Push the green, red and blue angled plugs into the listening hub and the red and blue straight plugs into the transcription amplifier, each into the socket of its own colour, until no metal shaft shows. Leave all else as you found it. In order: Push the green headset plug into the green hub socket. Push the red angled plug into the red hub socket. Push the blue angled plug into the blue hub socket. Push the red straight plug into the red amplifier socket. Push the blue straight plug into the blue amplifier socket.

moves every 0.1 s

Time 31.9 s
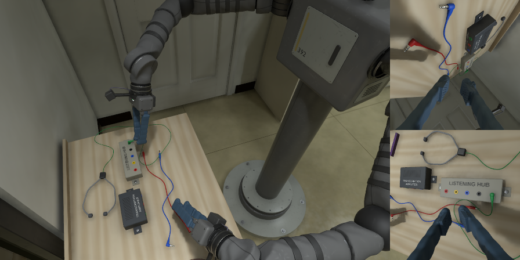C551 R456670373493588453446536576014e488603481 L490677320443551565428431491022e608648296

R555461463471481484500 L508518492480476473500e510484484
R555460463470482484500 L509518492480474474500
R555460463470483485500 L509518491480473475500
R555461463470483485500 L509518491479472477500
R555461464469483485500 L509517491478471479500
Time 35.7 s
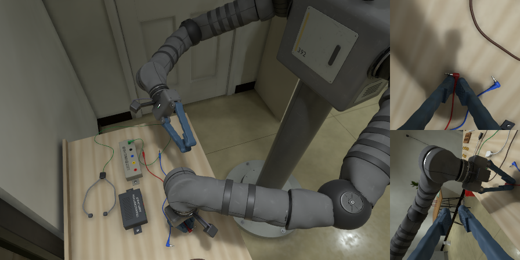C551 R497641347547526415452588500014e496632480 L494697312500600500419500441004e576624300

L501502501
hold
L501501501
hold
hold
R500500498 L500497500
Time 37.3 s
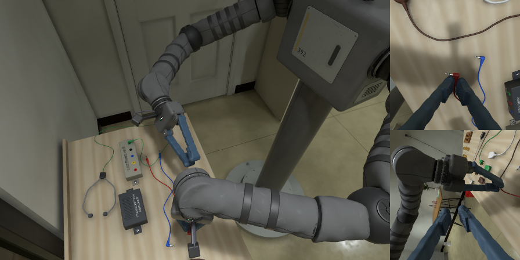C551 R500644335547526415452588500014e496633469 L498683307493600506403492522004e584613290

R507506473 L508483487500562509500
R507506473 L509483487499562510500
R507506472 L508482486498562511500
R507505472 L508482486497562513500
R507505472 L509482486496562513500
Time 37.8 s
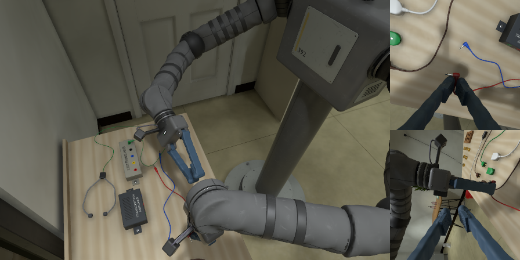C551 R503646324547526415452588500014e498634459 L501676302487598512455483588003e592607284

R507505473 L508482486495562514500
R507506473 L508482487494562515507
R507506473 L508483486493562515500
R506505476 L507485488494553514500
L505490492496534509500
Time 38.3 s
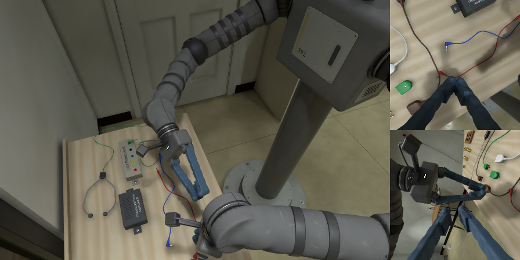C551 R505648313547525415452588500014e500634448 L504669296481596518539491592002e600602280

R502502493
hold
hold
L500500500
hold
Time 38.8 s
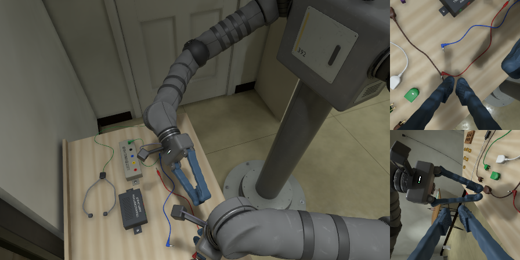C551 R506648312547526415452588500014e501634446 L505668295480596519552494585004e602602279

hold
hold
hold
hold
L500500500
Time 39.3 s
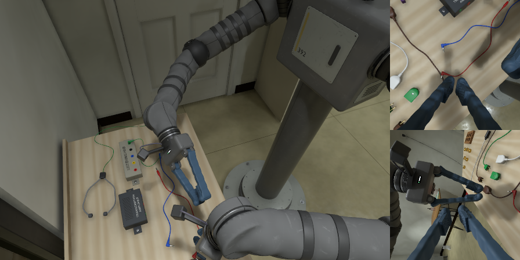C551 R506649312547526415452588500014e501634446 L505668295480596519552494585004e602602279

hold
hold
hold
hold
hold
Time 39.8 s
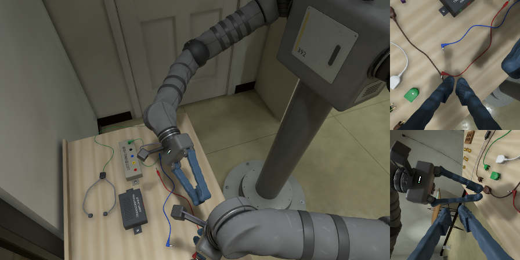C551 R506649312547526415452588500014e501634446 L505668295480596519552494585004e602602279

hold
hold
hold
hold
hold
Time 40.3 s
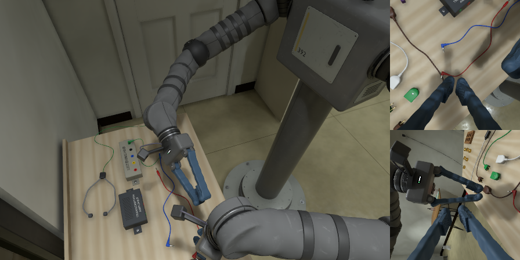C551 R506649312547526415452588500014e501634447 L505668295480596519552494585004e602602279

L500501500500499500518
R500499502 L500505500499492499500
R499498505499500499500 L500511500499482499500
R498495511498501497500 L501520500499466498500
R497493517497502496500 L501529500499451499500
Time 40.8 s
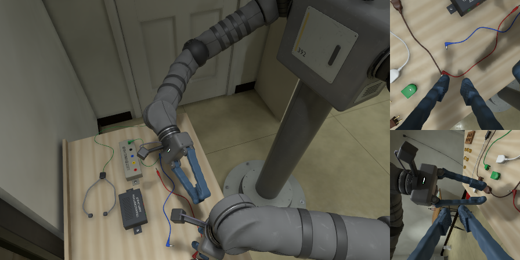C551 R506648313547525415453588500014e501634448 L505671295478596515537494593022e602603279

R496491523496503495500 L502535500499440500500
R494489527496503494500 L502537500500435503500
R495489527496502494500 L502538500501434506500
R495491524496502495500 L501536500501437509500
R497492518497501496500 L500530501501447509500
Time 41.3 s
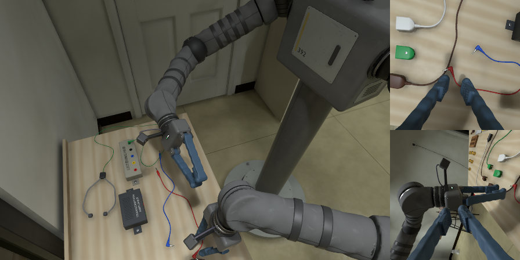C551 R504644323545517412459591497014e500638459 L506685295471595493455493589022e605613280

R498495513498501497500 L500523501501460508500
R499496508 L500514500501475506500
R499499504499500499500
L500502500
hold
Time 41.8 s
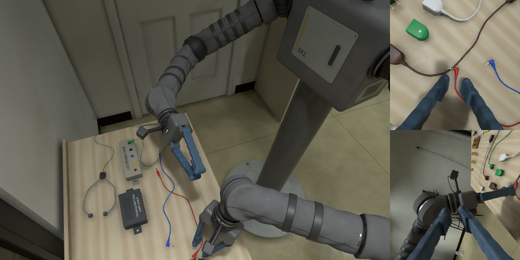C551 R503643326544514411462592496014e500640463 L506691295468593482427488567022e605619282

hold
hold
L499501500502500497495
L499502500504500493500
L497503500507500486500
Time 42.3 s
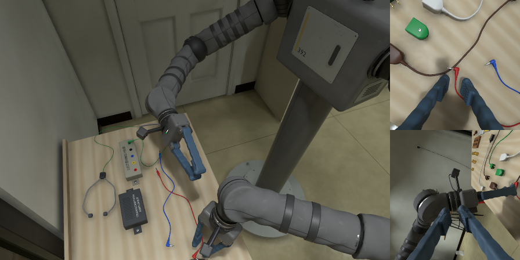C551 R503643326544514412462592495014e500640463 L505692295472595485426489566022e604619282

L496504501510500481500
L495505501512500478500
L495506502512500479500
L497509502509500484500
L498510501
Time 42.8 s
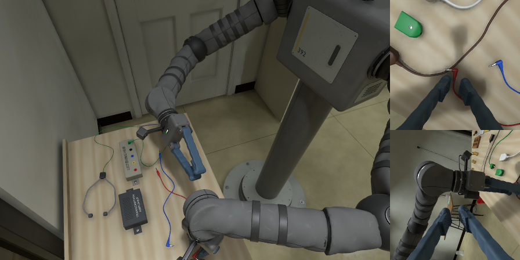C551 R503643326544514411462592495014e500640463 L504695296498600499425499566017e588615288

L499510501
L498508501501500498500
L495505503
L493502505
L491501506
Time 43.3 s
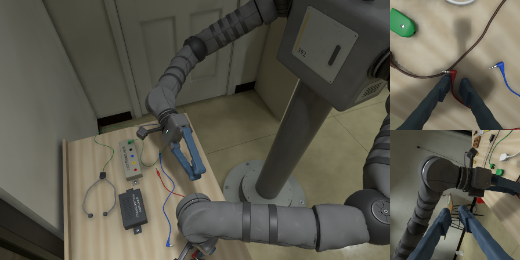C551 R503643326544514412462592495014e500640463 L502697296501600500424500566017e584616291

L491501506
L493501505
hold
L499501500
hold
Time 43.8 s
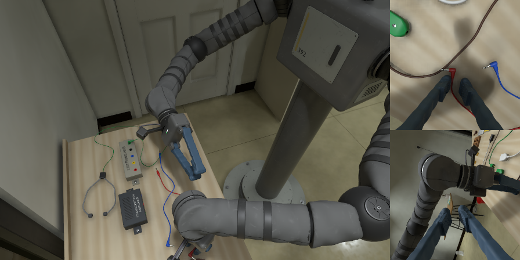C551 R503643326544514411462592495014e500640463 L500697298501600500425500566017e582616293

L501501498
hold
hold
L498501496500496500500
L495501494500494500500
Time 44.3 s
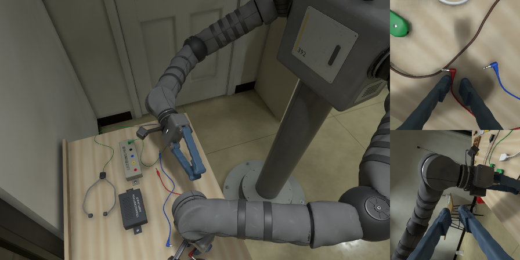C551 R503643326544514412462592495014e500640463 L500697297501600500423500564017e582616293

L495502494500494500500
L496503496500496501490
L498504498
hold
L499503500500500500500
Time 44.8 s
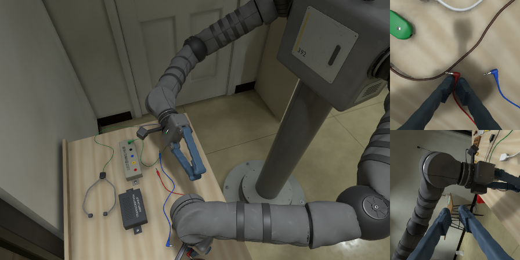C551 R503643326544514412462592495014e500640463 L499697296500600500420500561005e581617293

L499502501500500500497
hold
hold
R500500499 L500497501
R501501498 L500492501500501500500
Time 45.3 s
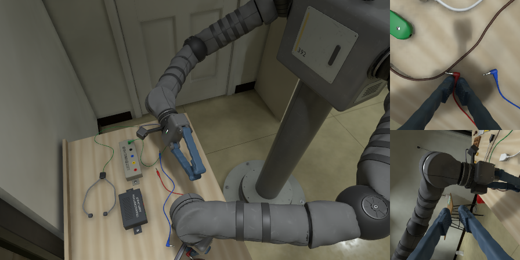C551 R503643326544514411462592495014e500640463 L499697296500600500420500561004e581617293

R501501496 L500483500500504500500
R502501495 L501475499501508500500
R502501493 L502473497502518501500
R502502491 L504474496502529502500
R503502489 L506476495502539503500
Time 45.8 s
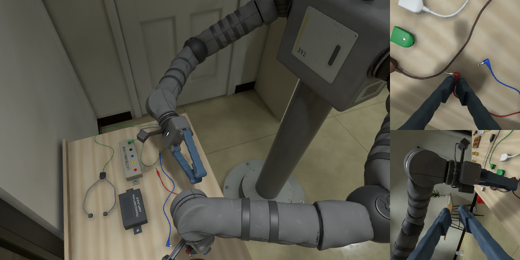C551 R504643324545514412462592495014e501640461 L500688295499600502435498576004e583612291

R504502487 L507477494502544504500
R504503485 L507478493502547505500
R505503483 L507479493502548505500
R505504481 L507478494502549506500
R505504480 L507479493502549506500
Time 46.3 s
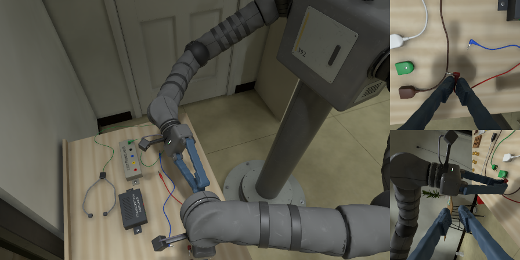C551 R505645317545514412462592495014e502640455 L503679293494600506495494600004e589605286

R505504480 L507478494501549507500
R506504480 L507479493500548507500
R506503479 L507478494500548508500
R506504479 L507479493499548508500
R505504479 L507478493499548509500
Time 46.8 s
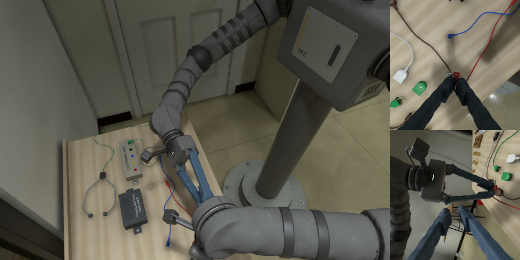C551 R508646309545514412462592495014e504640447 L505670290490599511559497581004e595600282

R505504480 L507479493498548509500
R505504480 L507478494498548510500
R506504481 L507479494498548510500
R505504483 L507479493497548510500
R505503484 L507479493497548511500
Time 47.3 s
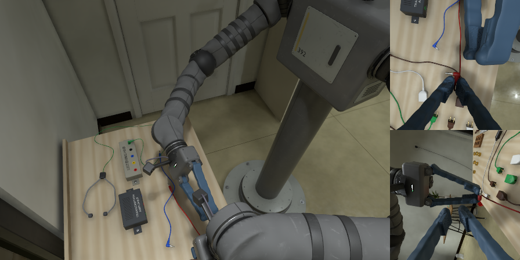C551 R510648301545514412462592495014e507639439 L508662287486598516596510527004e601595279

R503503486 L507479494496548511500
R504502488 L507478493496547512500
R502502490 L507479493495547512500
R502501492 L507479494495544512500
R501501494 L506483495496537511500
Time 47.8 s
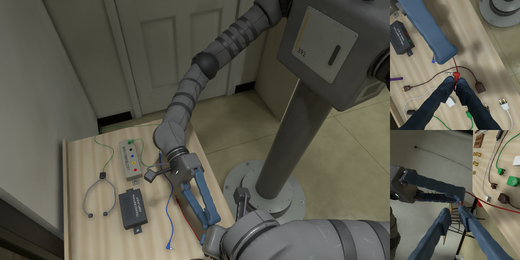C551 R511648297545514412462592495014e509638434 L511653285482596521590525464004e606591278

R501500496 L504487496497528508500
L502492498498517505500
hold
hold
hold
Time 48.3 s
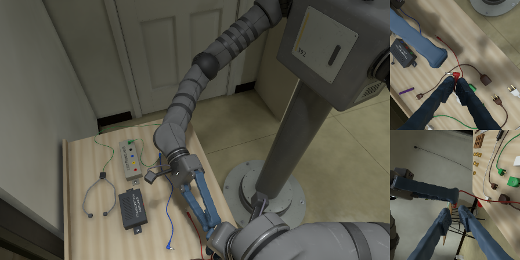C551 R511648296544514412462592495014e510638433 L512651284480595522579529446004e608590277

hold
hold
hold
hold
hold
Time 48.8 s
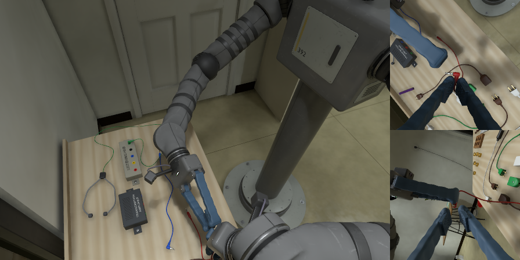C551 R511648296544514412462592495014e510638433 L512651284480595522579529447004e608590277

hold
hold
hold
hold
hold
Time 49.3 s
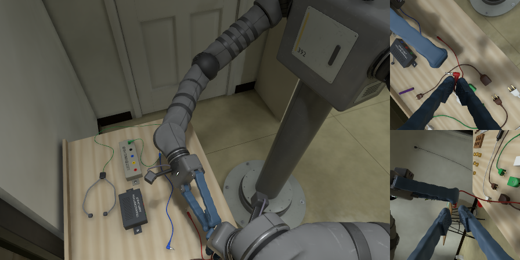C551 R511648296544514411462592495014e510638433 L512651284480595522579529447004e608590277

hold
hold
hold
hold
hold
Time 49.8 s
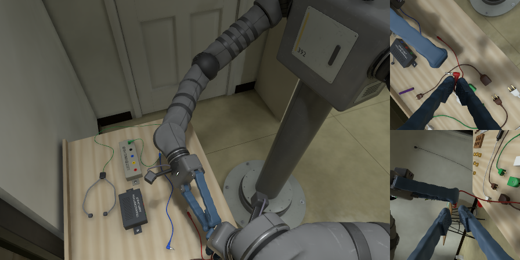C551 R511648296544514411462592495014e509638433 L512651284480595522579529447004e608590277

hold
hold
hold
hold
hold
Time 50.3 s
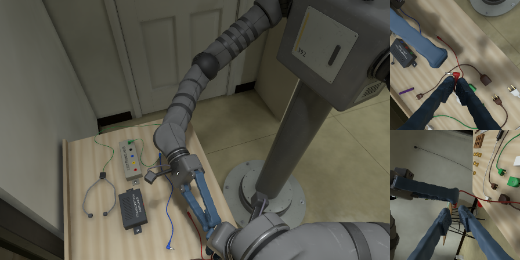C551 R511648296544514411462592495014e509638433 L512651284480595522579529447004e608590277

hold
hold
hold
hold
hold
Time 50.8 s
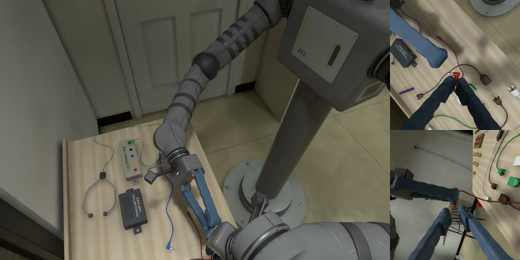C551 R511648296544514411462592495014e510638433 L512651284480595522579529447004e608590277

hold
hold
hold
hold
hold
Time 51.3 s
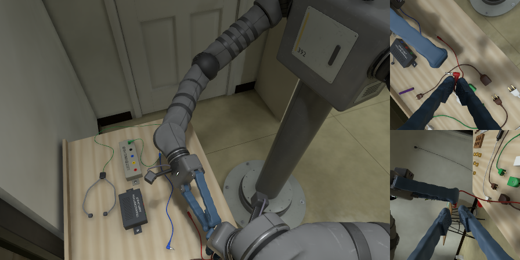C551 R511648296544514411462592495014e510638433 L512651284480595522579529447004e608590277

hold
hold
hold
hold
hold
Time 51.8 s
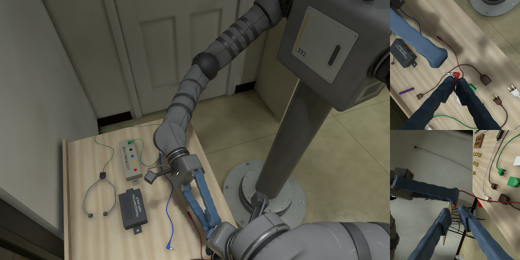C551 R511648296544514411462592495014e510638433 L512651284480595522579529447004e608590277

hold
R502500496502501502497
R504500493504501505500
R507500488505502508500
R508500485505502508500
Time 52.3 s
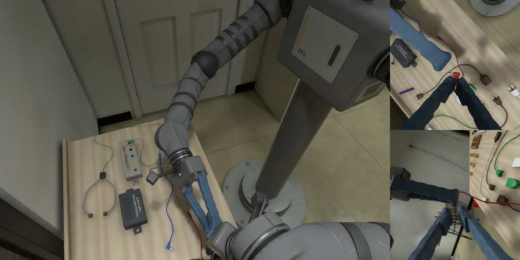C551 R513649294542520412457590499011e509636432 L512651284480595522579529447004e608590277

R508501485504501506500
R506501488
hold
hold
hold
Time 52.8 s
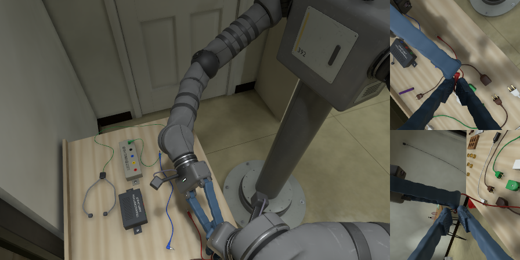C551 R515649290541524412453589502011e509633428 L512651284480595522579529447004e608590277

hold
R500500500500501500489
hold
hold
R500500500500500500500
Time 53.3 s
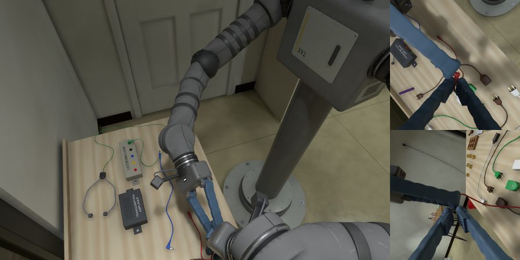C551 R515649290540524412453588502002e509633429 L512651284480595523579529447004e608590277

hold
R500500500
hold
hold
L500500500500500500504
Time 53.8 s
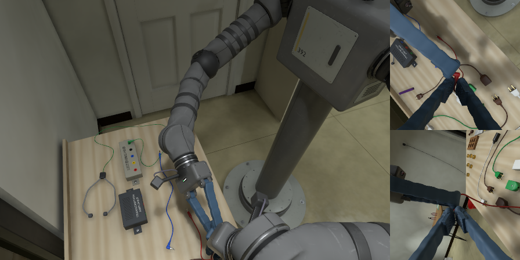C551 R515649290541524412453588502001e509633429 L512651284480595523579529447004e608590277

hold
L500499499
L501497497
R501500500501500497500 L501494495502498500508
R500500500502502492500 L503491492505494500500
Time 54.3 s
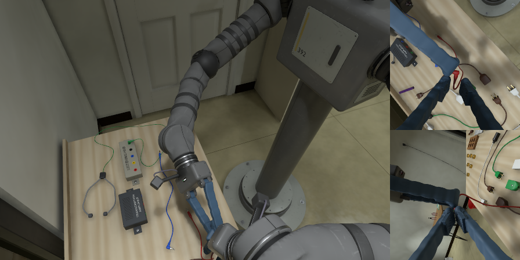C551 R515649290541523412455589503001e509633429 L512650283480595523580529448018e608589277

R500500500505505481500 L503491492511487500500
R500501500509509467500 L504492494519478498500
R500501500512511455500 L504495496527471496500
R500501499513512447500 L503496497532466494500
R500500499514511443500 L503497497536465491500
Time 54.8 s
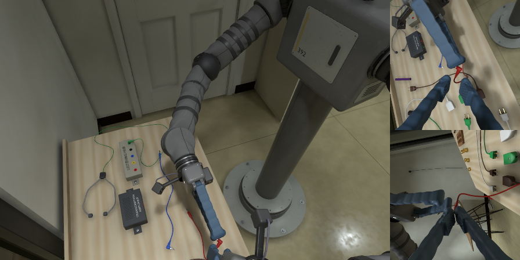C551 R515649290539515409506598519001e510636430 L514647281473586543593536488018e611593276

R500500499514510441500 L503497498538466489500
R500501500514508440500 L503497499539468486500
R499501500514507439500 L503499501539470484500
R499501500513505439500 L503500504540472481500
R499501500513503439500 L503501506541474479500
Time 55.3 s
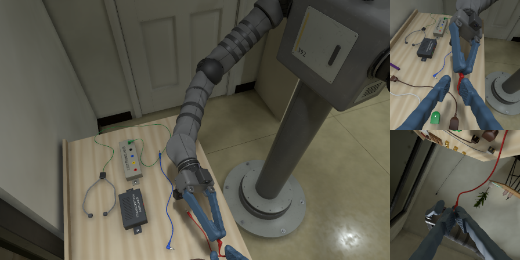C551 R514649290536501407577556531001e514642431 L515646281464562570591506542018e612601276

R500501500512501439500 L503501506541477477500
R500501500512500440500 L503501506541480476500
R500501500510499447500 L502501505536485478500
R500501500508498458500 L502501504529489482500
R500501500505498472500 L501500503519494488500
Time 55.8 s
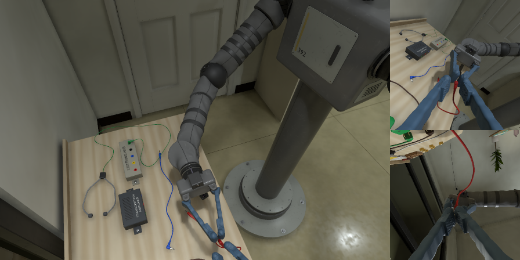C551 R514650290533489406593485535001e517646430 L516647283459534585573456553018e608610278

R500501500503499484500 L501500502511497493500
hold
hold
hold
hold
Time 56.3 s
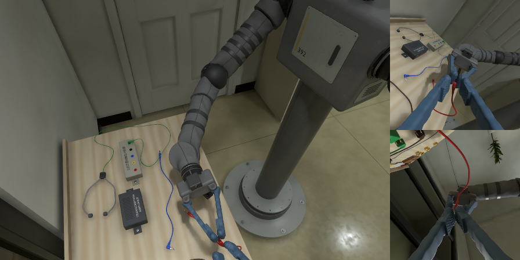C551 R514650290533488406590475535001e518647430 L516647284459530586570450551018e607611279

L499502503499500501500
L498503506
L496504510
L495505513499499501500
L495504512
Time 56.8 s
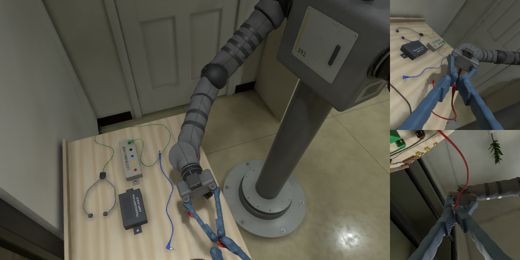C551 R514650290533488406590476535001e518647430 L515648287459530586571451551018e608612279

L496503509
hold
hold
hold
hold
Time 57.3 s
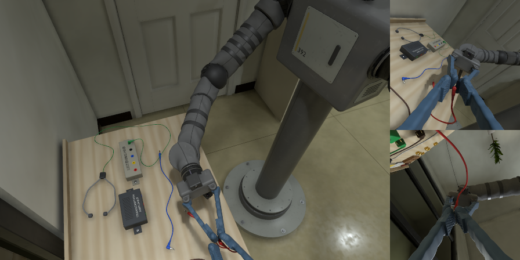C551 R514650290533488406590476535001e518647430 L514649289458531585571452552018e610613279

L500500500500500500482
hold
hold
hold
hold
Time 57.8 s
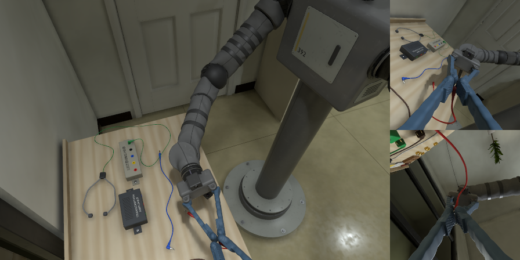C551 R514650290533488406590476535001e518647430 L514649289458531585571452552006e610613279

hold
hold
hold
R500500500500500500510
R500500500500500500508
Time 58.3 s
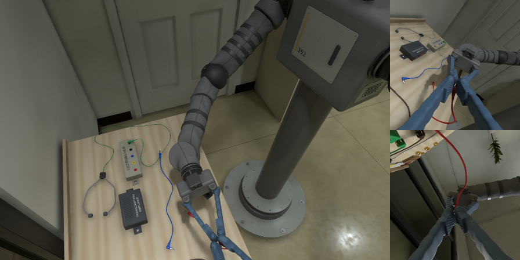C551 R514650290533488406590476535002e518647430 L514649289458531586571452552006e610613279

hold
hold
R499500503500500500506
R497501508
R495502514
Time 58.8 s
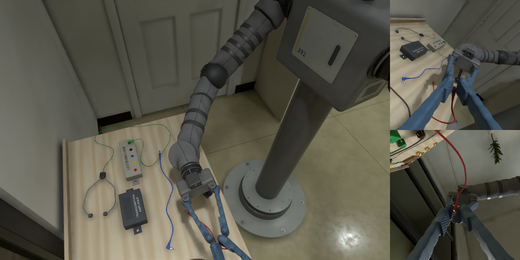C551 R514650291533488406591476535022e518647431 L514649289458531585571452552006e610613279

R494503517
R495502515
R497501510
hold
hold
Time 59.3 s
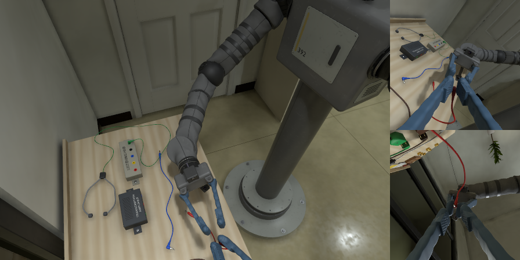C551 R512651296533488406591476535022e516649436 L514649289458531585571452552006e610613279

hold
hold
R498500509499500506500
R495499521497501514500 L499501502
R490499542495502526500e485506544 L496503508498499498500
R486498559493502537500e480505562 L492506518495497495500
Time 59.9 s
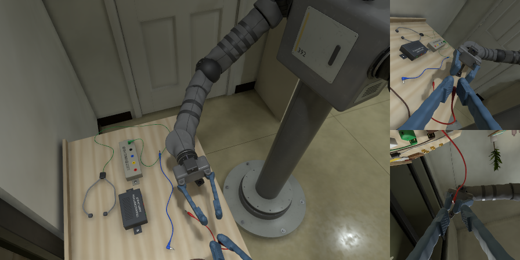C551 R510650303533490406594493534022e513649442 L513649290458532585570451553006e610613279

R483497573491501546500 L485510533491493491500
R482495579490500551500 L479514546487489488500
R481496582489498552500 L474516556484486486500
R481496583489497553500 L472517561482485486500
R481497584489496553500 L471517563482484486500
